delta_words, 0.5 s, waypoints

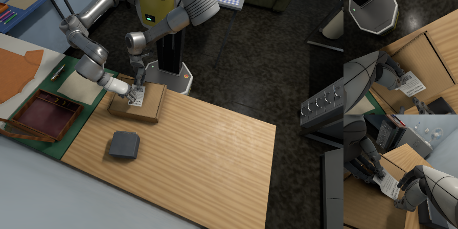R -223 697 427, 1 100 0, 97 -1 -25, 36, tips 14 25 134, 25 77 135, 6 76 135, -11 77 131. L -175 717 503, -16 49 -85, -9 -87 -49, 0, tips 17 -44 134, 25 -56 136, 6 -57 136, -11 -52 131. Base. Camera 812, 1 90 43, 100 -1 0

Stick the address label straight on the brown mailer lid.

R right 32 down 22 near 4 ccw 1 open 1t500500500i500500500m500500500r500500500 L right 0t495489496i499506498m500504498r500499500 B500500500
